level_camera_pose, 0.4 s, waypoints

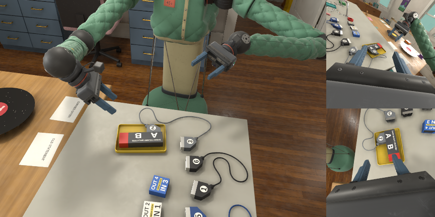R -151 571 668, 63 77 6, 9 1 -100, 61. L 156 516 801, -73 18 -66, -68 -23 70, 70. Camera 715, 2 66 75, 100 -3 0
R462643417563577506509501400061 L539629450427518434432477570070

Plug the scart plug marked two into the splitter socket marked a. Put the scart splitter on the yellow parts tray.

done
